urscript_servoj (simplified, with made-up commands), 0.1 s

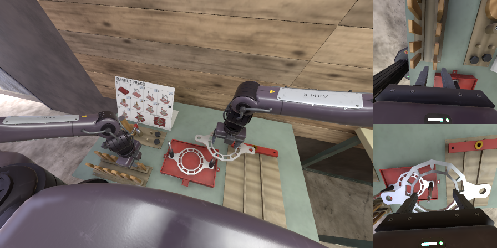R joints 98 25 -111 103 -71 3 -13, 439 -76 245, 0 -1 -100, 0 -100 1, 90. L joints 79 82 -115 128 -62 -22 41, 282 311 160, 0 0 -100, 100 1 0, 32. Torso joints 855. Base. Camera 126 21 791, 56 15 -82, 26 -97 0
right: servoj([1.7104, 0.4279, -1.9446, 1.7973, -1.2395, 0.0502, -0.2196])
right: rq_move(46)
left: servoj([1.3875, 1.4320, -2.0000, 2.2365, -1.0807, -0.3859, 0.7195])
left: rq_move(180)
set_torso([0.855])
set_base([0.000, 0.000, 0.0000])

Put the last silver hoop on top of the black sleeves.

right: servoj([1.7337, 0.2736, -1.9525, 1.7699, -1.2127, 0.0857, -0.0933])
right: rq_move(1)
left: servoj([1.3892, 1.4342, -1.9989, 2.2391, -1.0838, -0.3847, 0.7203])
set_torso([0.854])
set_base([0.000, 0.000, -0.0001])
